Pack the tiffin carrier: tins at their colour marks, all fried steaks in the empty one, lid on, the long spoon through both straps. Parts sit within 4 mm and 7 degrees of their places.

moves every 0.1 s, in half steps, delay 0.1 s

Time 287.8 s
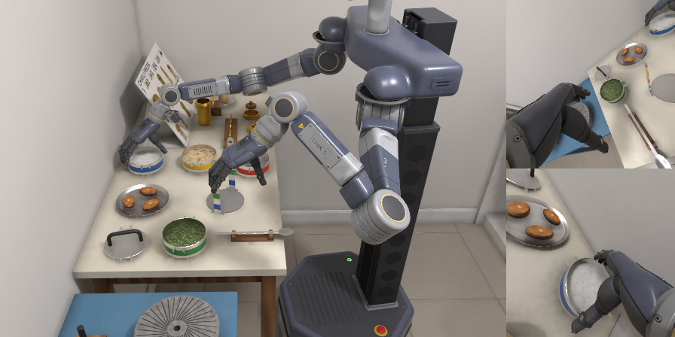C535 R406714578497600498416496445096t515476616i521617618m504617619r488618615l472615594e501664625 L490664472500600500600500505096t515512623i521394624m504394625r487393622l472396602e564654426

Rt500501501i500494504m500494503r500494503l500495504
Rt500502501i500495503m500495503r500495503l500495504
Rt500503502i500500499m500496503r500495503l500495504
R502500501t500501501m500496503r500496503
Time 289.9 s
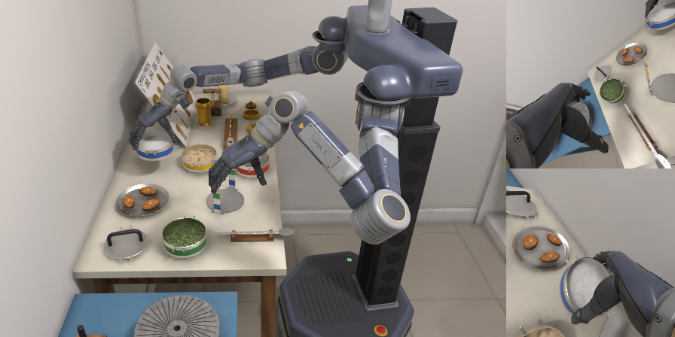C535 R422690566497600499406497466096t517484621i522613620m504613622r488610620l472604602e501657632 L490664472500600500600500505096t515512623i521394624m504394625r487393622l472396602e565653426

R566442449502528496500t494538503e478474476
R565442451501528498500e476472469
R561446456501524498500e476470464
R553454461499520497500t495537503r501487503e478474463
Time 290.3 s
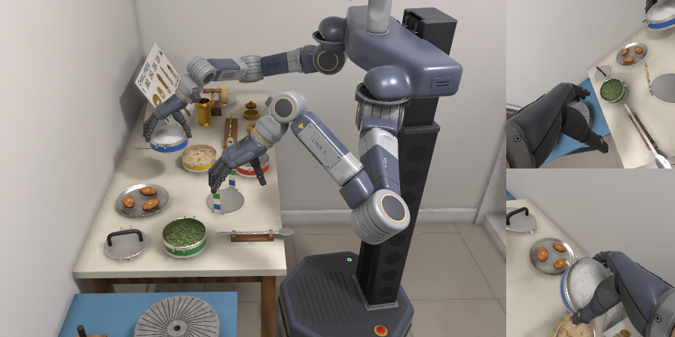C535 R436678556498600500401498487096t515484621i522613620m504613622r488611620l472604602e496652627 L490664472500600500600500505096t515512623i521394624m504394625r487393622l472396602e564653426

R537466472499516497500
R524478484501510498500
Rt496536503i498469506
R504496500
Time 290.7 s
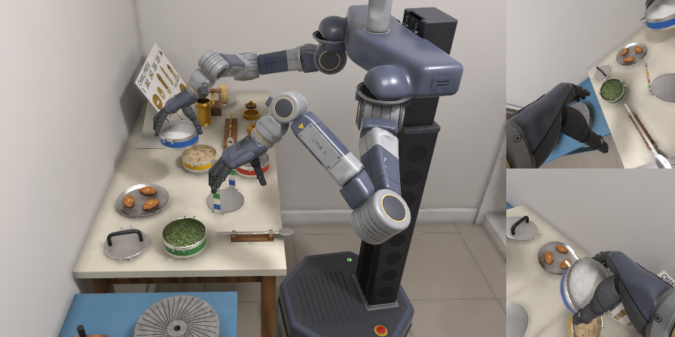C535 R443672550499600500400499497096t515484621i522613620m504613623r488611620l472604602e494649622 L490664471500600500600500505096t515512623i521394624m504394625r487393622l472396602e565653426

hold
hold
Rt496535503i497470506m501479502
hold
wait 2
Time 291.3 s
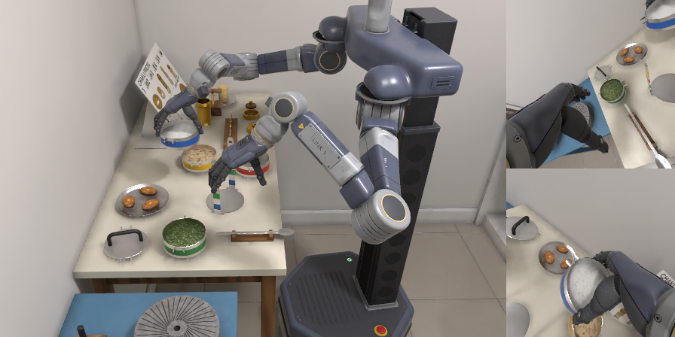C535 R443673550499600500400499497096t515484621i521613620m504613622r487611620l472604602e494649622 L490664472500600500600500505096t515512623i521394624m504394625r487393622l472396602e565653426

R504496502t496534503r502486504 L502496501
R504486502e498486499 L502486501e497488501
R502472501e498472499 L504472502e497474501
R501458503e499462497 L504460502e497462501
R503450503i498469507r502484504e499456497 L503452503e496454500
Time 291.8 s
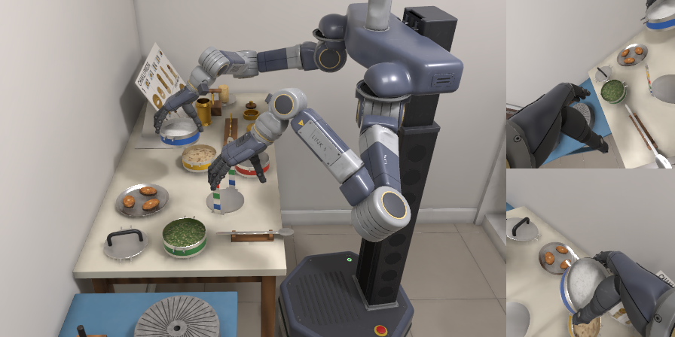C535 R443669550500600500400500497096t515484621i521613620m504613622r488611620l472604602e494644622 L490660471500600500600500505096t515512623i521394624m504394625r487393622l472396602e564648426

R504442502e497448497 L503444503e492448499
R502450501e497454497 L502452501e496456500
R502454501e499458497 L502456501e497458501
R502456501e499458497 L502458501e497458501
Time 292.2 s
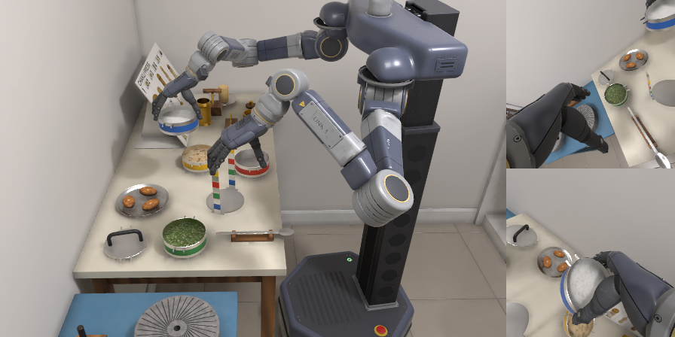C535 R444658550500600500400500497096t515484621i521613620m504613622r488610620l472604602e493633622 L490649471500600500600500505096t515512623i521394624m504394625r487393622l472396602e564638426

R501456503e498458499 L504458502e497458501
R503460503e500462500 L504462502e497462501
R503460503e501462498 L503462503e497464501
R504458502e499460497 L501458503e497460501
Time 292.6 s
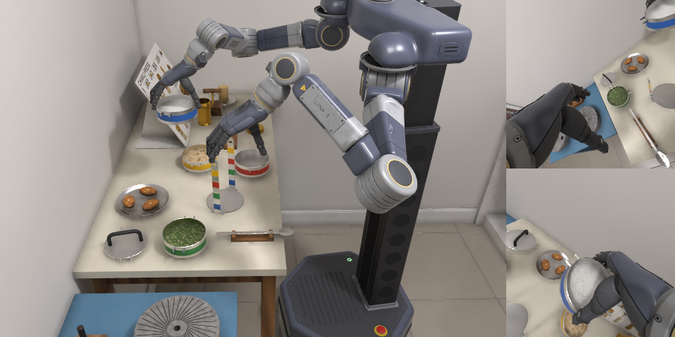C535 R444649550499600500400499497096t515484621i521613620m504613622r488610620l472604602e493625622 L490640471500600500600500505096t515512623i521394624m504394625r487393622l472396602e564629426

R502456501e499458497 L502458501e497458501
R502460501e499460497 L504460502e499462502
R502458501e501458498 L504460502e499460502
R504462502e500458500 L502462501e502460501
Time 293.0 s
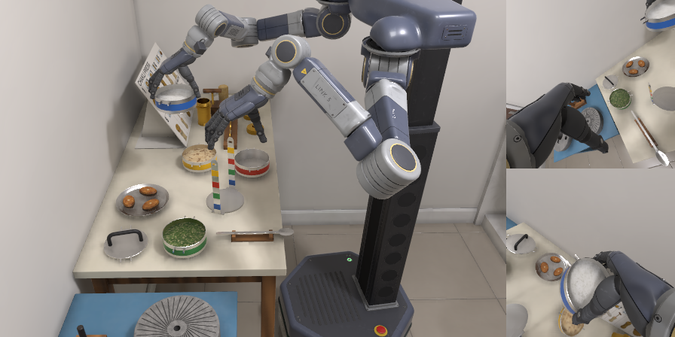C535 R443639550500600500400500497096t515484621i521613620m504613622r488610620l472604602e493616622 L490630471500600500600500505096t515512623i521394624m504394625r487393622l472396602e564620426

R503470503e502466501 L501472503e502468501
R503484503 L503486503
hold
hold
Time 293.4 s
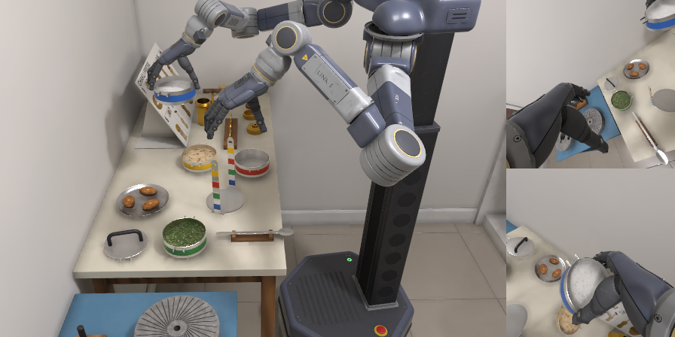C535 R444636550499600500400499497096t515484621i521613620m504613622r488610620l472604602e494612622 L490627472500600500600500505096t515512623i521394624m504394625r487393622l472396602e565616426

hold
hold
R510504497
R519516495
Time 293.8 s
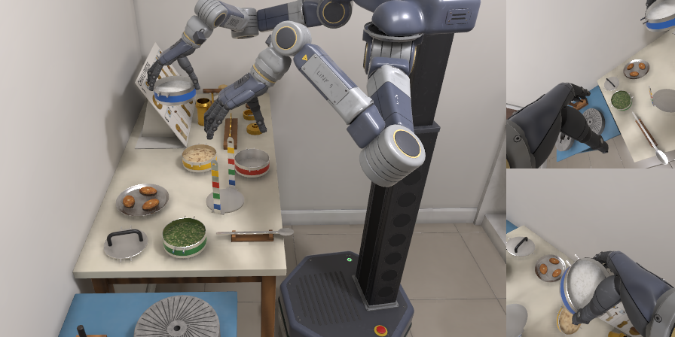C535 R444636550499600500400499497096t515484621i521613620m504613622r488610620l472604602e494612622 L490627472500600500600500505096t515512623i521394624m504394625r487393622l472396602e565616426

R533536488
R544550483499502502500
R550556479e510534496
R547556480e509528495
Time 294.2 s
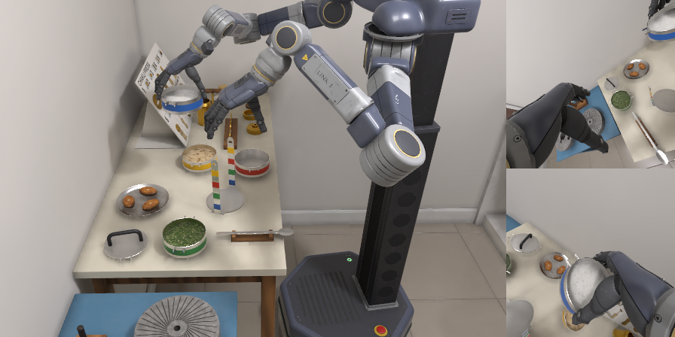C535 R451645547499600500400499497096t515484621i521613620m504613622r488610620l472604602e496619621 L490627472500600500600500505096t515512623i521394624m504394625r487393622l472396602e565616426

R536542487
R523522492
R512508498
Rt497535503i497469506m502479503r502483504
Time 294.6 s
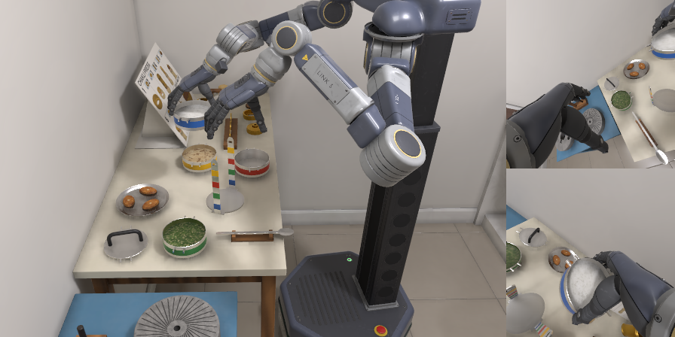C535 R457653544499600500400499497096t515484621i521613620m504613622r488610620l472604602e497622621 L490627471500600500600500505096t515512623i521394624m504394625r487393622l472396602e564616426

hold
hold
hold
R504496502501500503500
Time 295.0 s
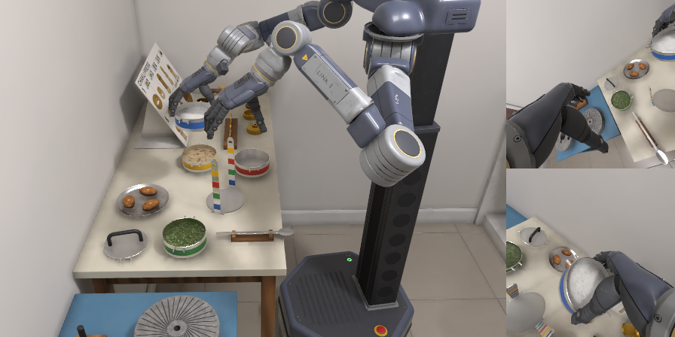C535 R457654544499600500400499497096t517484621i521613620m504613623r488610621l472604602e497622621 L490627472500600500600500505096t515512623i521394624m504394625r487393622l472396602e564616426

R501496503
R501496503500500500500
Rt494535503r503484504
hold
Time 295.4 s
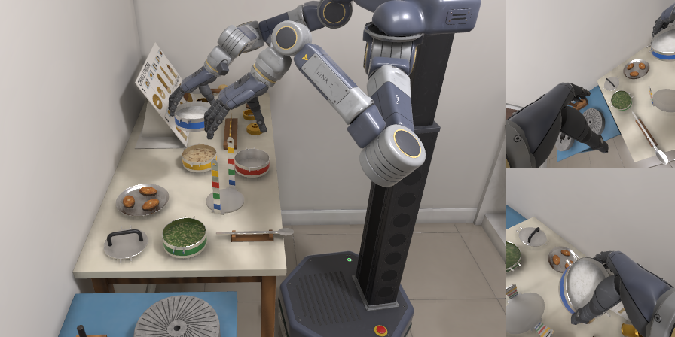C535 R457653544498600500400498497096t517483621i521613620m504613623r488610621l472604602e497622621 L490627471500600500600500505096t515512623i521394624m504394625r487393622l472396602e564616426

hold
R513500495
R527502483
R542508467502502501500
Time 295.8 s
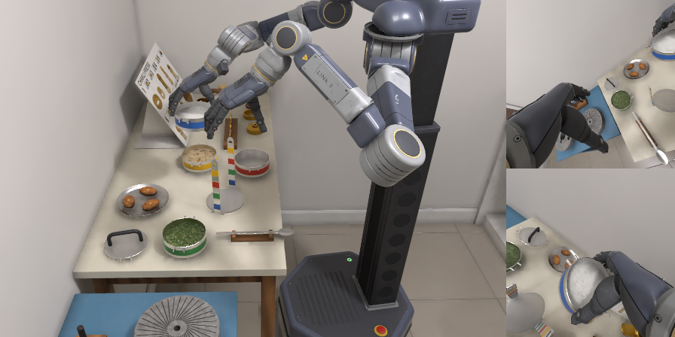C535 R459654543498600500400498498096t517483621i521613620m504612623r488610621l472604602e497623619 L490627472500600500600500505096t515512623i521394624m504394625r487393622l472396602e564616426

R555512456t493536503i498469506r502483504
R562514450
R561514452502500501500e493504448
R553516459e496502453
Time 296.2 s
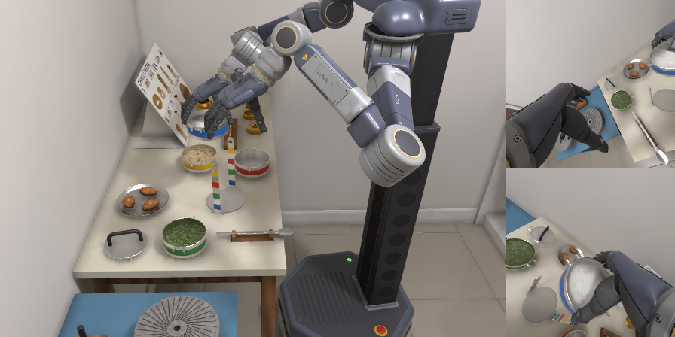C535 R470657533498600501400498498096t517483621i521613620m504612623r488610621l472604602e495625608 L490627471500600500600500505096t515512623i521394624m504394625r487393622l472396602e564616426

R541518469503500499500e501506461
R524526484e506514481
R510532496e507516499
R504538502e508516506
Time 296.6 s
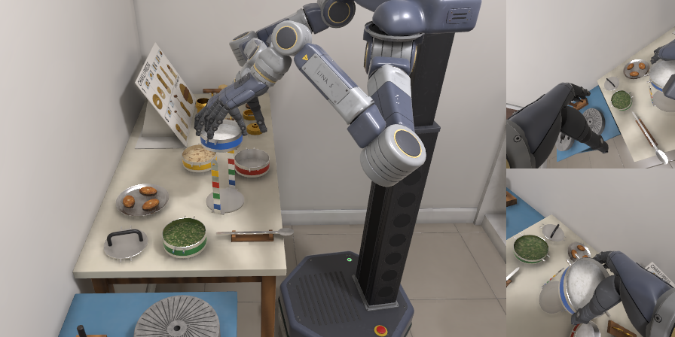C535 R478663527498600503400498499096t517483621i521613620m504612623r488610621l472604602e496628603 L490627471500600500600500505096t515512623i521394624m504394625r487393622l472396602e565616426

R500540504e508516507
R501548503e510520508
R501552503e512522507
R504558502t492536503i499469506m503479502r503484504e515522506
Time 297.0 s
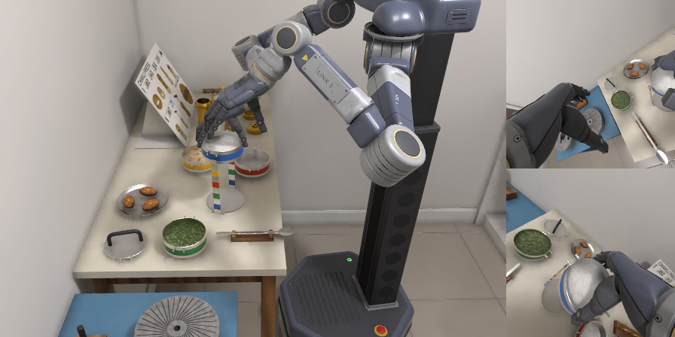C535 R477673527498600503400498498096t517483621i521613620m504612623r488610621l472604602e499632605 L490627471500600500600500505096t515512623i521394624m504394625r487393622l472396602e564616426

R503564503e515522506
R503570503e517526505
R501574503e519528501
R501576503e520526499
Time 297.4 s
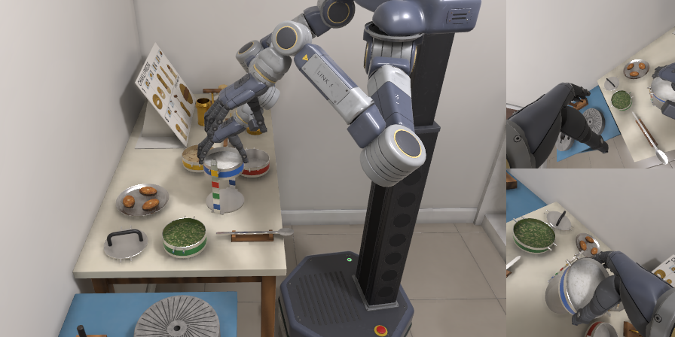C535 R478688527498600503400498498096t515483621i522612620m505613623r489610621l472604602e503638605 L490627471500600500600500505096t515512623i521394624m504394625r487393622l472396602e565616426

R501576503e519524497
R502572501e516520493
R502562501e514518493
R504544502e510514496
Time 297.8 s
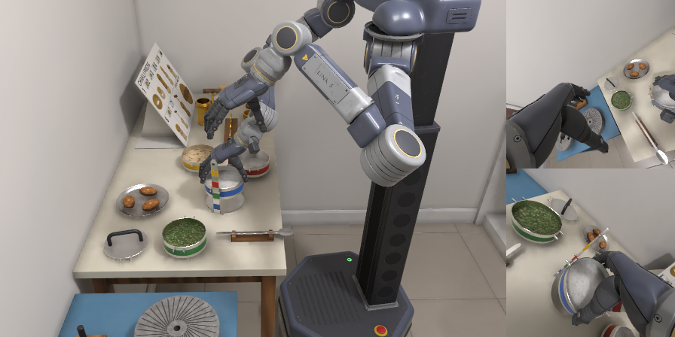C535 R477705527498600503400499498096t515483621i522612621m505612623r489610621l472604602e506642604 L490627471500600500600500505096t515512623i521394624m504394625r487393622l472396602e565616426

R503526503e506508496
R503516503t495536503r501483504e503504497
R501510503e503502497
R501506503e501502498
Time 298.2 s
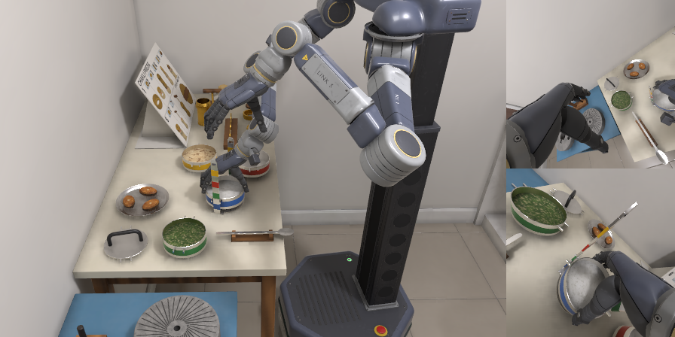C535 R478712527498600503400498498096t515483621i522612621m505612623r489610621l472604602e508644604 L490627471500600500600500505096t515512623i521394624m504394625r487393622l472396602e564616426

R501500503499502502500e501500498
hold
hold
R502498501t499525505i497477506m501484503r501489503
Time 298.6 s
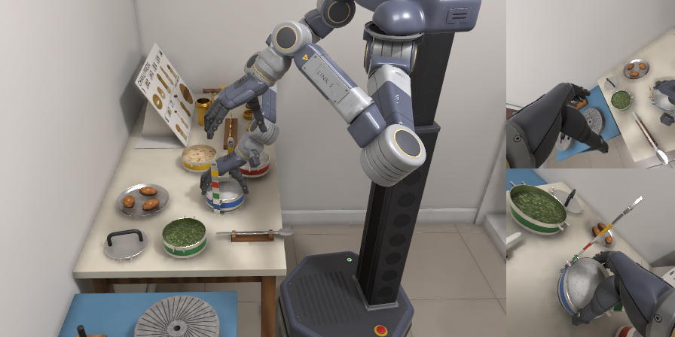C535 R477712527498600503400498499096t515483621i522612621m505612623r489610621l472604602e508644604 L490627471500600500600500505096t515512623i521394624m504394625r487393622l472396602e565616426

R502500501t499509502i499492503m500495501r500496501
Rt499500500i500501500m500501500r500501500l500501499
Rt499499499i500502499m500502499r500502499l500502498
Rt499497498i500502498m501503498r500503498l500504498
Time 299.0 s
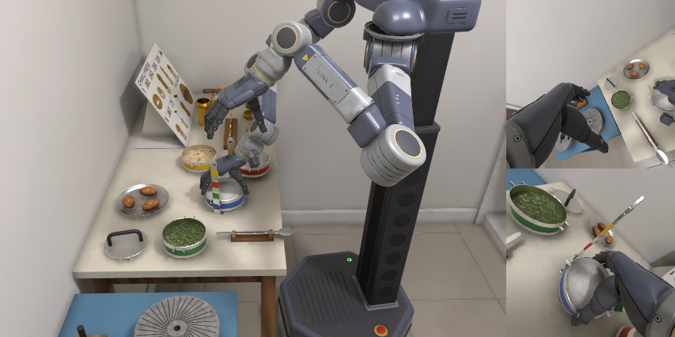C535 R477713527498600503400498499096t516481620i522615620m505614623r488612621l472604602e508644603 L490627471500600500600500505096t515512623i521394624m504394625r487393622l472396602e565616426

Rt499497497i500503497m501504496r500504497l500505497
Rt499492494i499509493m500508494r500510492l500510492
Rt501493495i499506495m499506495r500507494l501506495
Rt499496497i499502498m499503497r499505495l500506495
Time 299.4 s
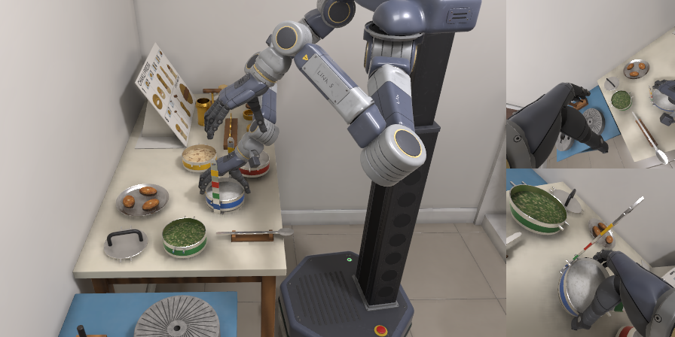C535 R477712527498600503400498499096t515474615i522621615m505621617r488619615l472611598e508644603 L490627471500600500600500505096t515512623i521394624m504394625r487393622l472396602e565616426

Rt500500499i500499501m499500499l500504497
Ri500499501l499504497
Rl499504496
Rl499503497
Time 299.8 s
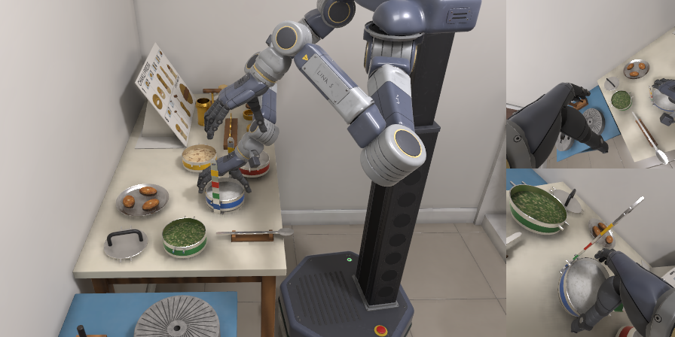C535 R477713527498600503400498499096t516477616i521621614m504622616r487622612l472615594e508644603 L490627471500600500600500505096t515512623i521394624m504394625r487393622l472396602e565616426

Rt499496498
hold
Rr500500501
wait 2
Lt500501500i500498500
Lt500507497i500492496m500495498r500498499
Lt498514492i500486492m500487492r500491495l500495497
Lt500519488i500481487m500484489r500485491l499491494
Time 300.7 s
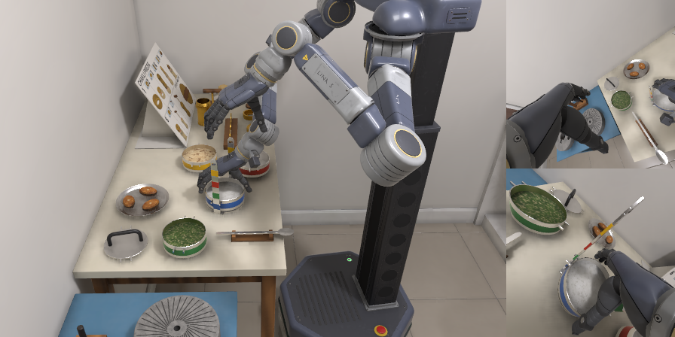C535 R477713527498600503400498499096t514473614i521621614m504622616r487622613l472616593e508644603 L490627471500600500600500505096t515516622i521391623m504391624r487392621l472395602e565616426

Lt500517488i500482486m500485489r500485489l498484486
Lt501510490i500489490r500486488l498484485
Li500494494m500492494r500491492
Lt500501498r500494495
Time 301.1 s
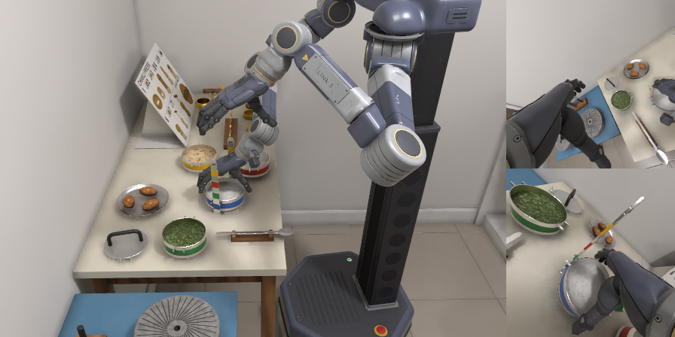C535 R477713527498600503400498499096t514473614i521621614m504622616r487622613l472616593e508644603 L490627471500600500600500505096t515536607i521371608m504372611r487372606l470378587e565616426

Ll499497497
R501492503 L498504504t500496505i500506505m500506505r500504504l501504505
R501480503 L493516506500502500500i500506505m500506505l501504505
R501458503 L482536508500506500500t500496504i500506504m500506504r500505504
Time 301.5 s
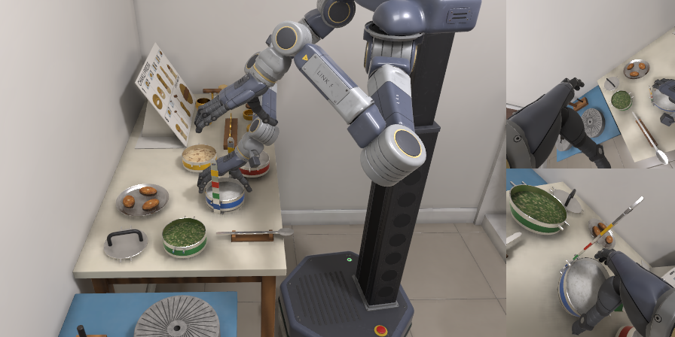C535 R478711527498600503400498499096t514473614i521621614m504622616r487622613l472616593e508644604 L490628472500600500600500505096t515534609i521374610m504373612r487372607l470378587e564617426

R501432503e481480509 L469558513499512502500t500496503i500503502m500503502r500504503l501502502
R501410503e475470509 L456576517499514502500t500498500m500502500
R501398503e474466505 L452586517501514503500t500491504i500506503m500504501
R500394504501498498500e476464505 L449592518500516504500t500499501i500499500m500499500
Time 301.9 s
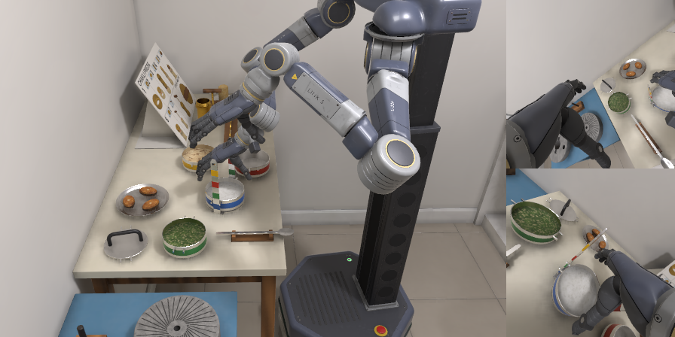C535 R477695527497600502400498499096t514473614i521621614m504622616r487622613l472616593e503638606 L482642474500600500600500496096t515530612i521378613m504378614r487377611l471381590e564627430

R498394510501496498500e475462509 L449594518498516504500t500495503i500503501m500502501
R494398526500490500500e478462528 L449592518499516502500t500487506i500507503m500505502
R488406545500482500500e485462557 L449592518501516503500t500502499i500499500m500499500
R480424565500474500500e500466584 L447592519500516504500t500499501i500501501m500500501
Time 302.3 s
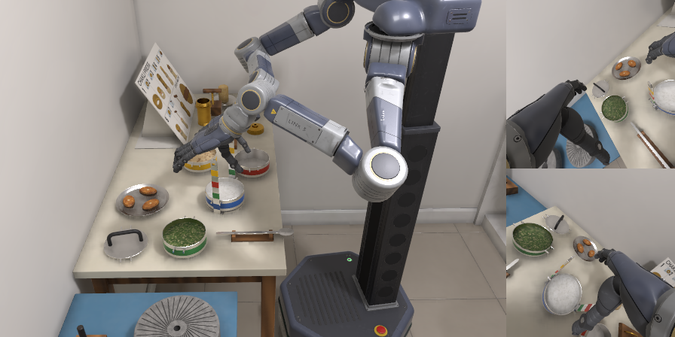C535 R476673531498600502400498493096t514473614i521621614m504622616r487622613l472616593e499630612 L470663477499600501599501484096t515519618i521384616m504381616r487377611l471381590e561635436

R476446579499468497500e517472606 L447592519500516504500t500510495i500494497m500496499
R476460585499464497500e531476614 L451590519501516503500
R475468587500464500500e544478613 L455582516499514502500t500505497
R475474587500464500500e554478604 L463566511498510504500i500499500
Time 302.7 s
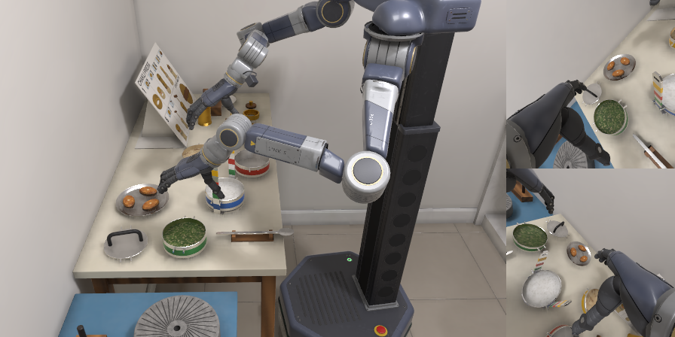C535 R471661548498600501405499469096t514473614i521621614m504622616r487622613l472616593e505624636 L459683481497600501596503472096t515528614i521378613m504377615r487377611l471381590e555639441

R474474584501464498500e558476595 L476542505500508504500
R474474584501464498500e559474583 L488522502
R476474585500462500500e560474570 L497506503
R475474587498462499500
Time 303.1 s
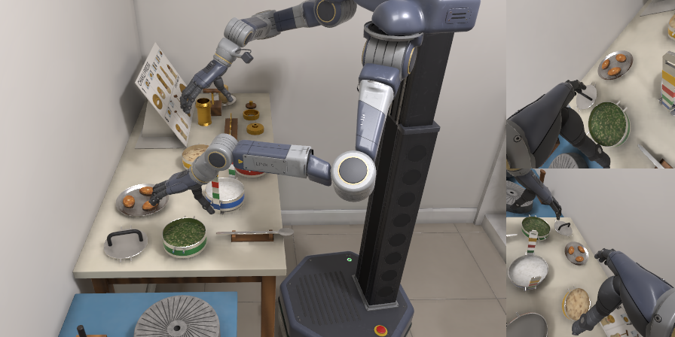C535 R464656567499600501417500444096t514473614i521621614m504622616r487622613l472616593e518619655 L453692482496600501594504467096t515529613i521378614m504377615r487377611l471381590e552640443

R473474586498464499500
R474474584500464500500
R475476583501462498500 L501500498
R475476583501462498500
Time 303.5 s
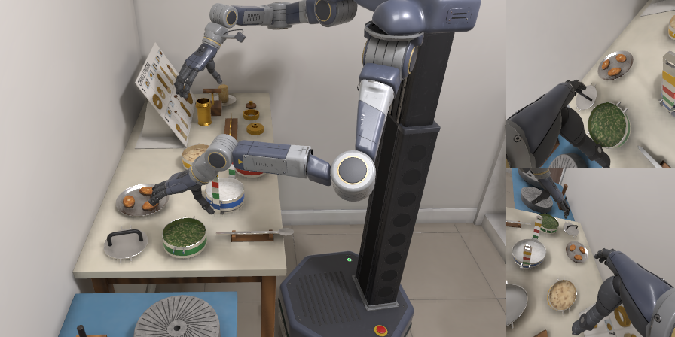C535 R458650586499600500435499424096t513473614i521621614m504622616r487622613l472616593e527616662 L453691482496600501594505467096t515529613i521378614m504377615r487377611l471381590e552641443

R477474583500462500500
R477474582500464500500e493482501
R476476579501466498500e480476496
R480480565503470499500e479478493
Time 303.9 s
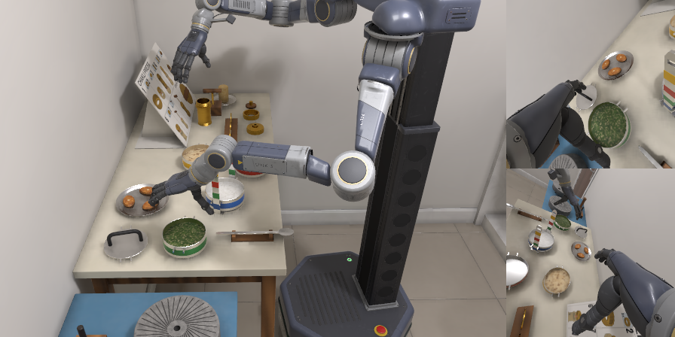C535 R451644606500600499461499408096t513473614i521621614m504622616r487622613l472616593e526613663 L453691482496600501594505467096t515529613i521378614m504377615r487377611l471381590e552641443

R489486543502480501500e483482495 L503498499
R495490522500490500500
R499496508500496500500
R502498501
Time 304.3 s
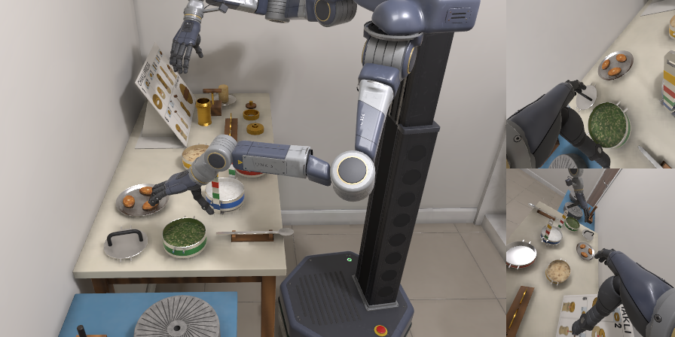C535 R449642612500600499471499404096t513473614i521621614m504622616r487622613l472616593e524610662 L453691482496600501594504467096t515529613i521378614m504377615r487377611l471381590e553641443

hold
hold
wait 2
R503500497 L503500499
R504500495 L503500497
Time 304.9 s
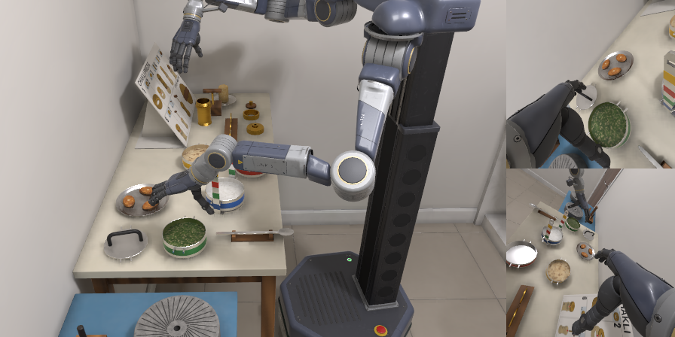C535 R449642612500600500471500404096t513473614i521621614m504622616r487622613l472616593e524610662 L453691482496600501594504467096t515529613i521378614m504377615r487377611l471381590e553641443

hold
hold
hold
L500512500500498500500
L498528499500496500500
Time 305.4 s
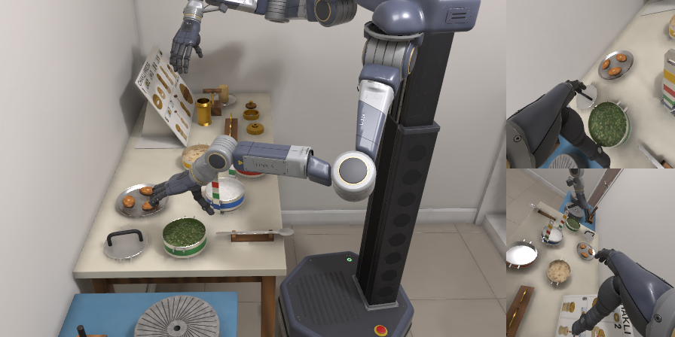C535 R449643612500600500471500404096t513473614i521621614m504622616r487622613l472616593e524611662 L453692482496600501594505467096t515529613i521378614m504377615r487377611l471381590e553641444

L496548498500496500500
L496564498500494500500
L498570499
L502564501e495514517
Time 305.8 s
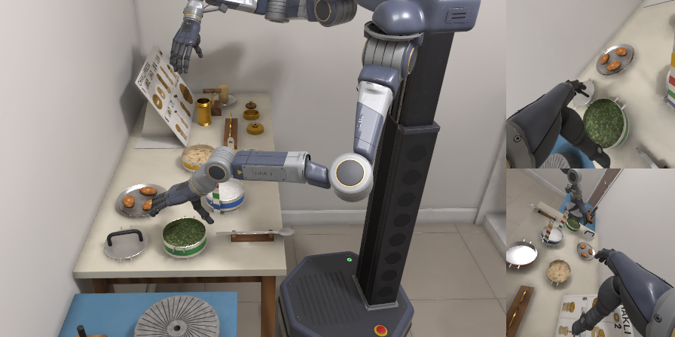C535 R449643612500600500471500404096t513473614i521621614m504622616r487622613l472616593e524611662 L452704482496600501596504471096t515529613i521378614m504377615r487377611l471381590e552645448

L502550501e494506510
L503534499
L503518499
hold
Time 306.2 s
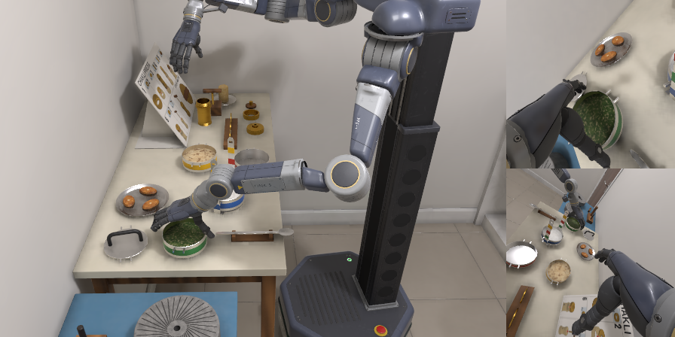C535 R449643612500600500471500404096t513473614i521621614m504622616r487622613l472616593e524611662 L452714482496600501596504471096t515529613i521378614m504377615r487377611l471381590e552647450

hold
hold
Lt500496503i500506505m500505504r500504504l501504504
hold
Li500508505m500506504r500505504l500504504
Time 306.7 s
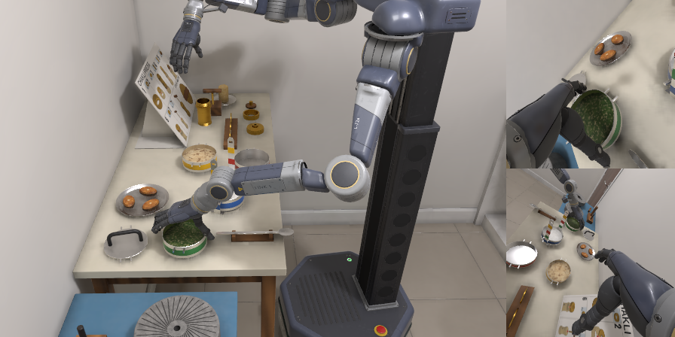C535 R449643612500600500471500404096t513473614i521621614m504622616r487622613l472616593e524611662 L452714482496600501596504471096t515526615i521382618m504381618r488380614l472384593e552647450

Lt500498501i500510505m500506503r500507504l500505504
Lt500498501i500509505m500506504r500507504l500505504
Lt500497502i500502501m500505503r500506503l500505504
L505500498t500502499m500505503r500505503l500505503
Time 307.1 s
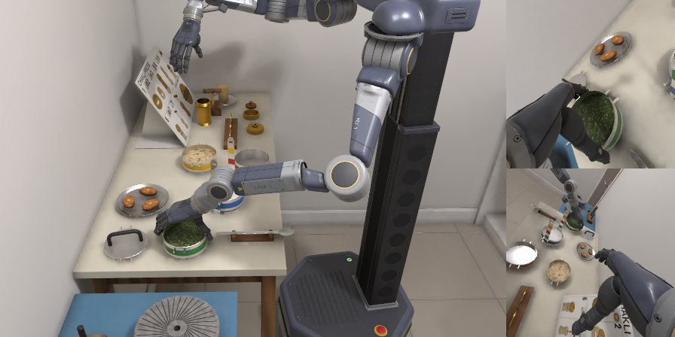C535 R449643612500600499471500404096t513473614i521621614m504622616r487622613l472616593e524611662 L452714482496600501596504471096t515524617i521387621m504388622r488388619l472390598e552647450

Li500501499m500506502r500505503l500504503
Lm500505502r500505502l500505504
Li500500499m500505501r500505501
Lt500492503i500509504m500501500r500505500l500504503
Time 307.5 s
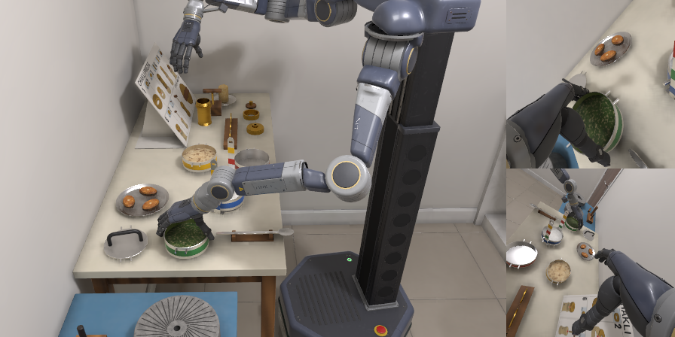C535 R450643612500600499471500404096t513473614i521621614m504622616r487622613l472616593e524611662 L452714482495600501596505471096t515527615i521389622m504393624r488394621l472396603e552647450

Lt501476509i500518506m500505501
Lt501460510i499527507m500511501r500507502
Lt501456508i499530506m500514501r500510502
L500502500i499532507m500515501r501510502
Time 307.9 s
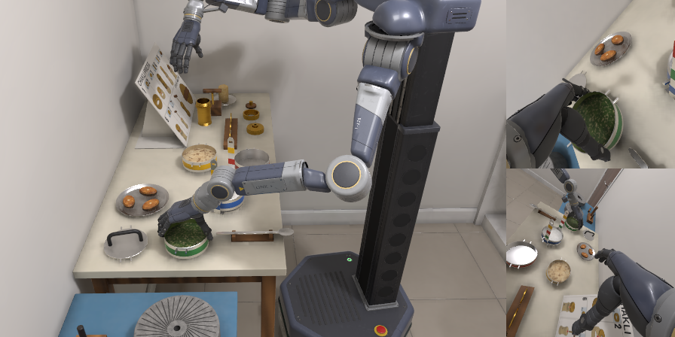C535 R450643612500600499471500404096t513473614i521621614m504622616r487622613l472616593e524611662 L453713481496600501596504471096t517521619i522390622m503392624r487395621l472400605e552647450

L501492503t499459506m501516501
L502476505502502501500t497460506
L503444508501504503500t494461505i498533507
L507414509499506502500
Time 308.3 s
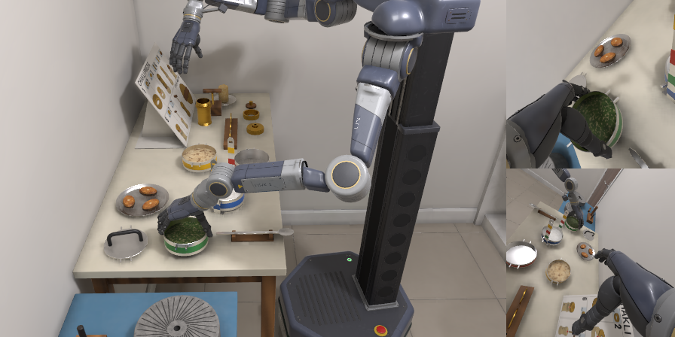C535 R449643612501600500471500404096t513473614i521621614m504622616r487622613l472616593e524611662 L453708483496600502595504469096t519520620i523390622m503391624r486394621l472400605e552646448

L510396513499508502500t493461505m502518502r503511502e494468472
L509390515500510500500e489460469
L509388515500510500500t492462505r503512503e484458472
L509390515500510500500e481456473
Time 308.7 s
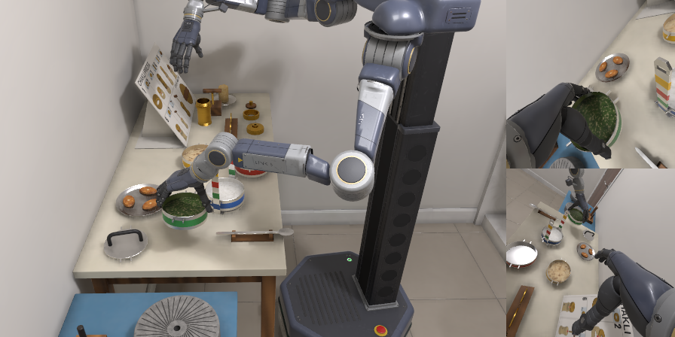C535 R450643612500600500471500404096t513473614i521621614m504622616r487622613l472616593e524611662 L454685486496600501593504463096t517520620i523390622m503390624r486394621l472400605e551638442

L509390515503510499500t492463505i496532507r504513503e478452476
L509390515503510499500e473452480
L510398513500510500500t504461502i498528503m501521500r500505501l500499500e474452485
L508414512500510500500t506464497i500522493m500516498r498500499l500507503e475456488
